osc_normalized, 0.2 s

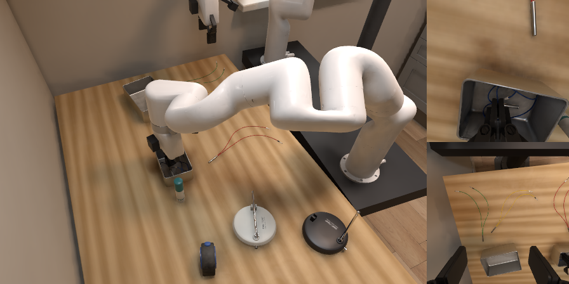R 425 -184 248, 0 0 -100, 0 100 0, 89. L 655 159 45, 0 0 -100, -28 96 0, 2. Camera 722 800 817, -21 -64 -74, -95 31 0

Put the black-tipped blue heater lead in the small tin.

[0.000, 0.000, 0.000, 0.000, 0.000, 0.000, -1.00, 0.001, 0.005, -0.004, 0.000, 0.000, 0.000, 1.00]
